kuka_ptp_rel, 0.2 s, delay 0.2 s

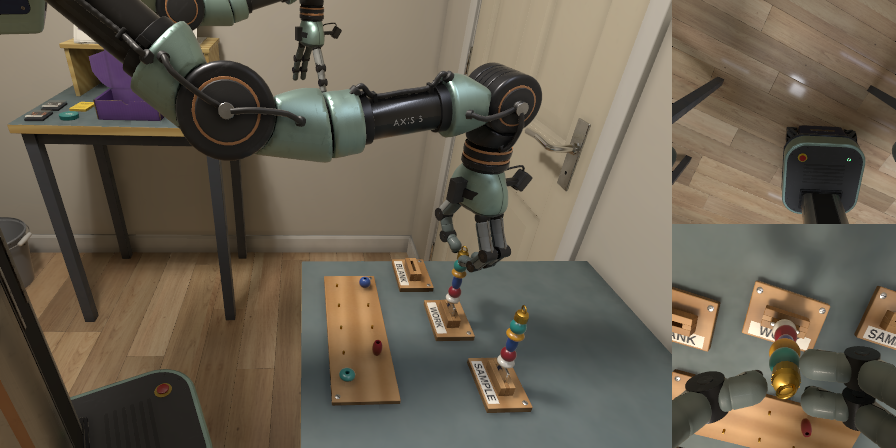R joints 37 25 57 20 -97 80, 578 -460 127, 0 0 -100, -5 -100 0, 17, tips 0 -18 129, 12 16 131, -12 16 131. L joints 52 0 53 0 -105 90, 657 237 208, 0 0 -100, 0 -100 0, 126, tips 0 75 145, 12 -74 147, -12 -74 147. Torso joints 864. Base. Camera 154 -836 502, 42 74 -52, 88 -46 4

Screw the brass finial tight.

R: PTP_REL {A1 -0.03, A2 0.04, A3 0.12, A4 -0.14, A5 -0.29, A6 -23.75}
R: GRIP(16.9)
